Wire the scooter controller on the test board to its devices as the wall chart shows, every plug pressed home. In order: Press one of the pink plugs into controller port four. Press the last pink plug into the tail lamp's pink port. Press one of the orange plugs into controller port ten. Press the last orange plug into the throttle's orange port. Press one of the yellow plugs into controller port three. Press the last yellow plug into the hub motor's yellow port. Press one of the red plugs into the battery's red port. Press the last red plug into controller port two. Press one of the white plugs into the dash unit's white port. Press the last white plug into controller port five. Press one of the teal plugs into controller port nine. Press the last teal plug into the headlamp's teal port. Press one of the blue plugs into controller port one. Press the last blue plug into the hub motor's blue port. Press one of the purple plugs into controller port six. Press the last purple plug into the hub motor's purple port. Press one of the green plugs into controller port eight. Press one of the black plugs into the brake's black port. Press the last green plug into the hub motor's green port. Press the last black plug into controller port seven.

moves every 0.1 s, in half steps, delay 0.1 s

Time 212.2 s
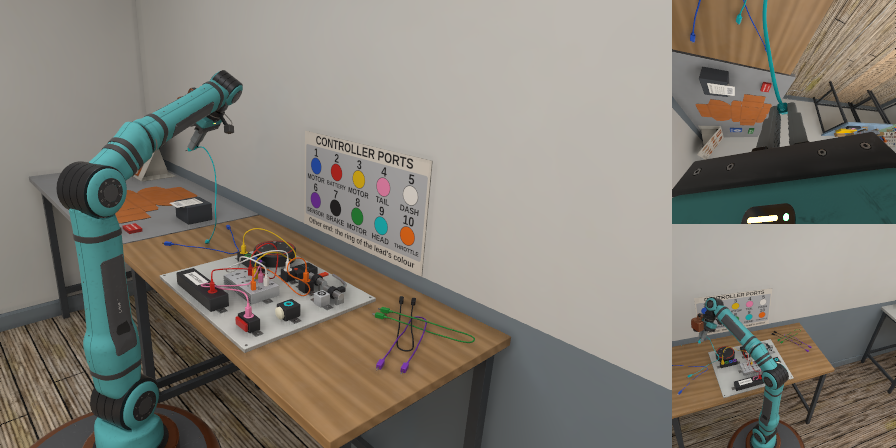C519 R386583664449584516471501404012

R606612353478500436500
R606610355477500430500
R608610354478500427500
R608608354477500425500
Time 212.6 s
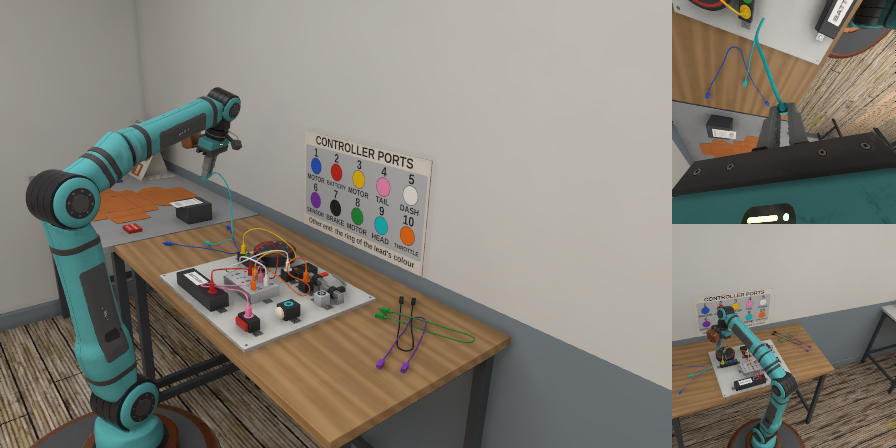C519 R401601642475597508471500404012

R608608354477500425500
R608608354478498427500
R607606357478496429500
R606604359482488432500
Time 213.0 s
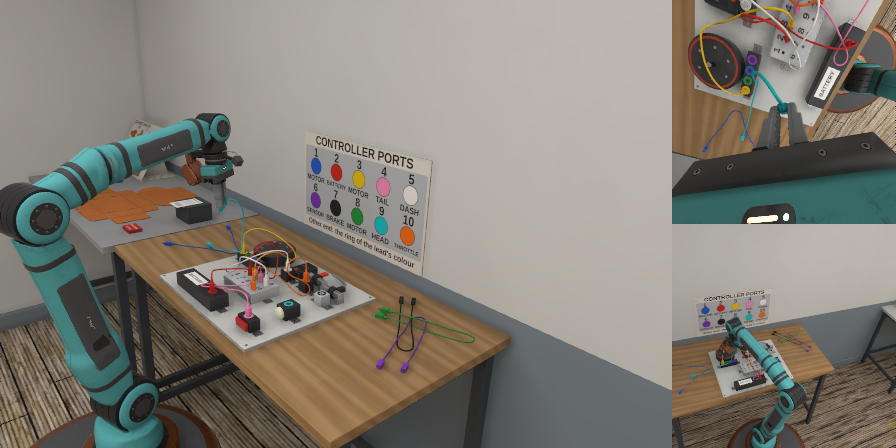C519 R418619620512599497471500404012

R600602366485480436500
R589600381489474445500
R572598401491470455500
R552592429495474466500
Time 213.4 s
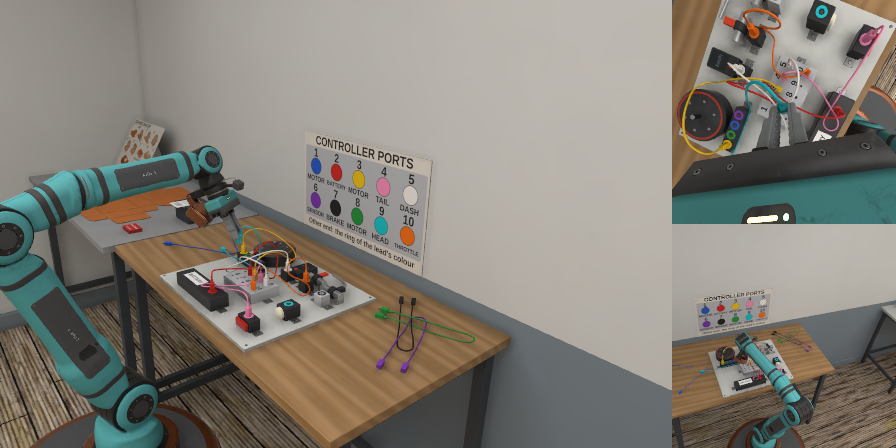C519 R433635600544589491479500402012

R532584454496480478500
R519572475498488486500
R509562491
R504548498
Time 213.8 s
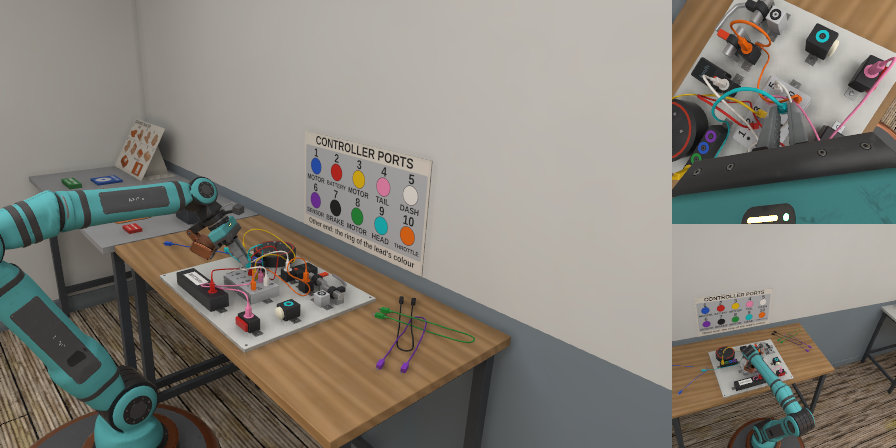C519 R440649590557582494491500400012

R500536500
R500524500
R500516500
hold
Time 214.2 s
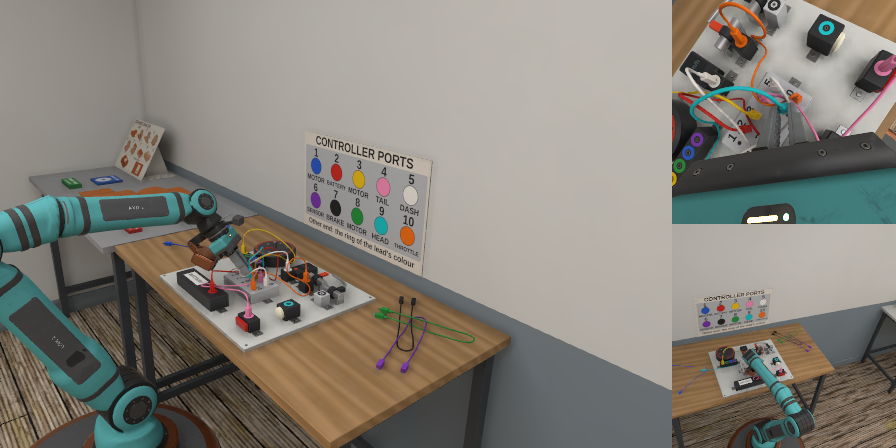C519 R440655590559581495492500400012

hold
hold
hold
hold
hold
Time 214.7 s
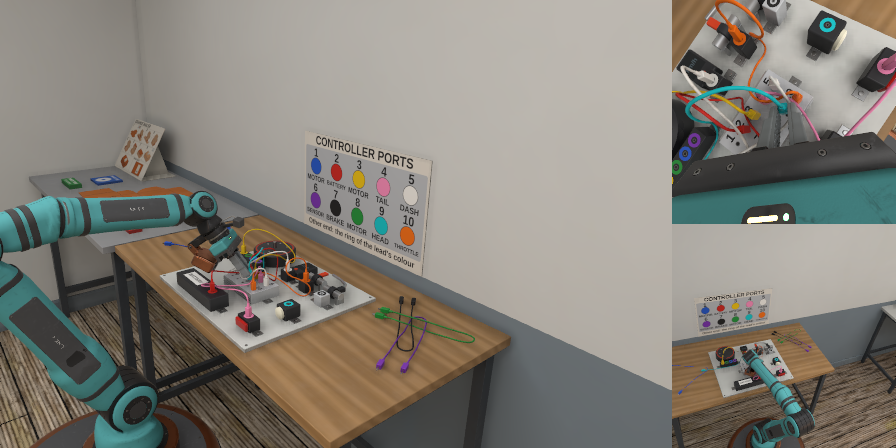C519 R440657590558581495492500400012

R500502500
hold
hold
R498500500
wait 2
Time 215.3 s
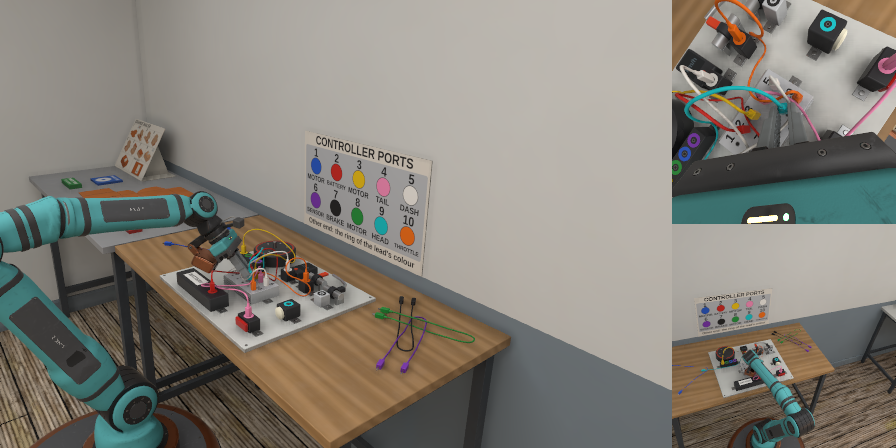C519 R440657590558581495492500400012

R500500500
hold
R498502500
R494504501500500502500
R490508501
R492514499
R494516499
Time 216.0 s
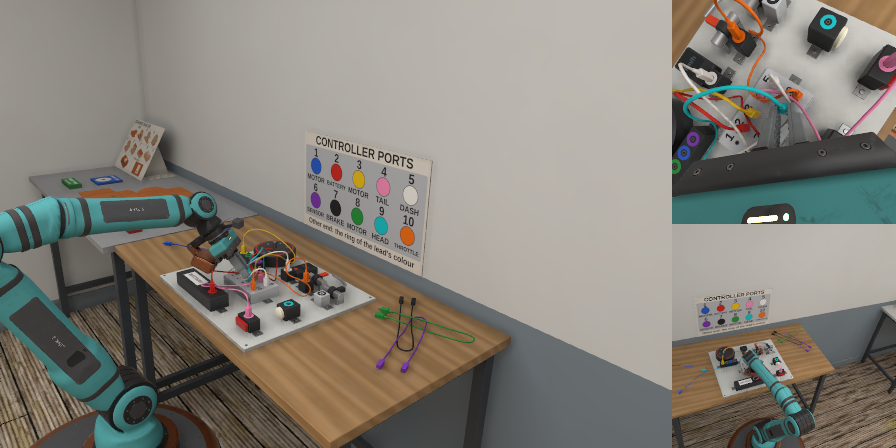C519 R439658590558581495492500400012

R496516500
R498512500
hold
hold
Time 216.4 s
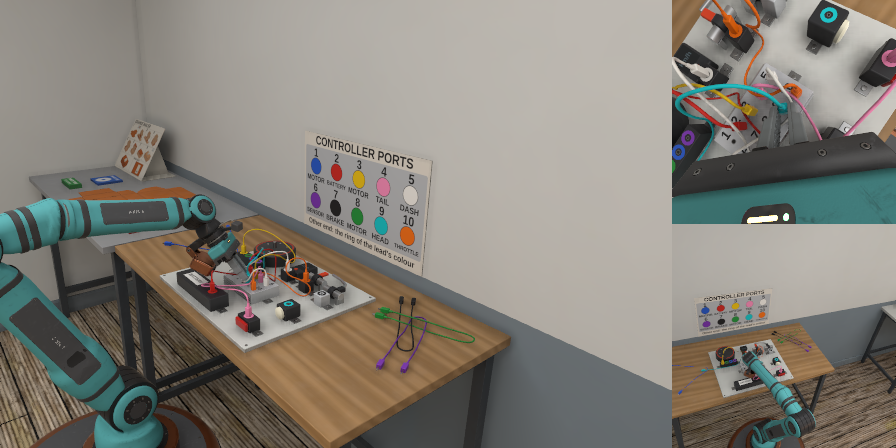C519 R439660590558581495492500400012

hold
R500506500
R500510500
R500518500
R500522500
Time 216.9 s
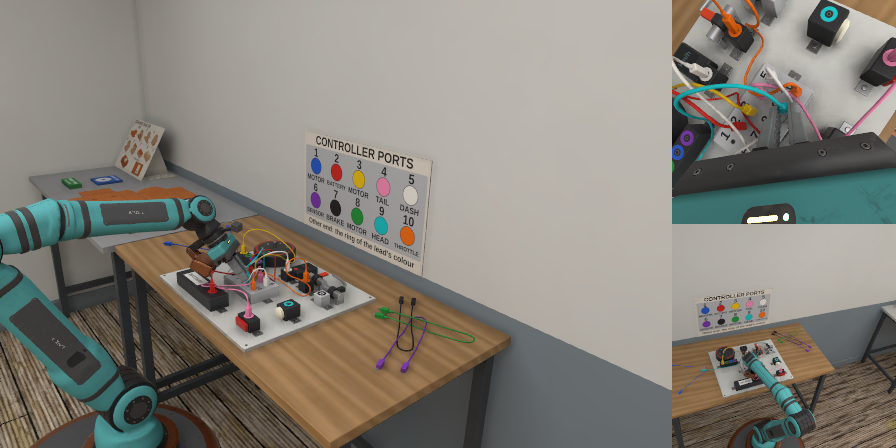C519 R439660590558581495492500400012

R500522500
R500522500
R500522500500500504500
R500514500
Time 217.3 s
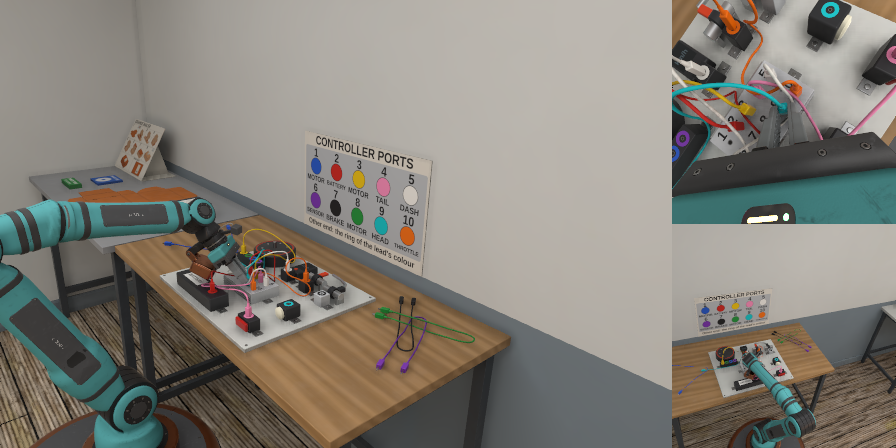C519 R439662590559581495492500400012

R500510500
R500506500
R500500500
R500498500
R500496500
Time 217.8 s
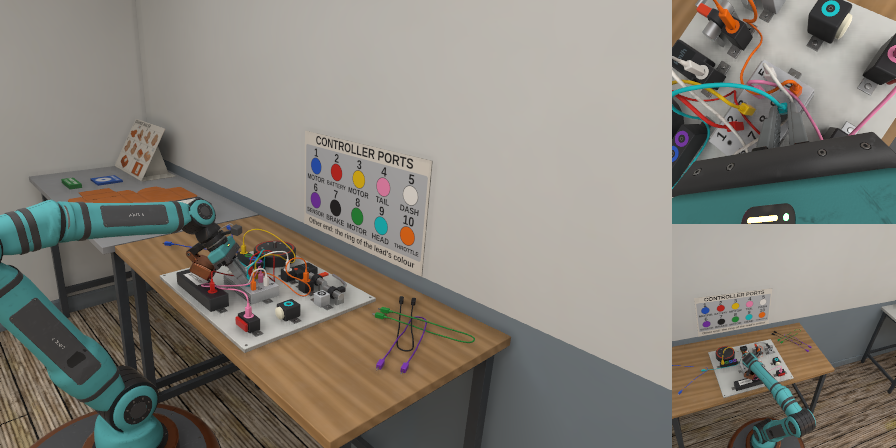C519 R439662590558581495492500400012

hold
hold
R500496500500500500510
R500496500500500500507
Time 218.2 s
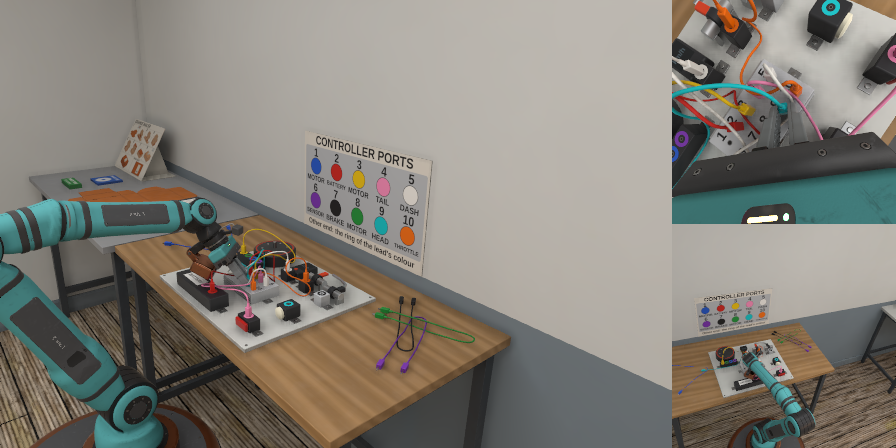C519 R439662590557582495492500400012

hold
hold
R498498500
R496490500
R492478501
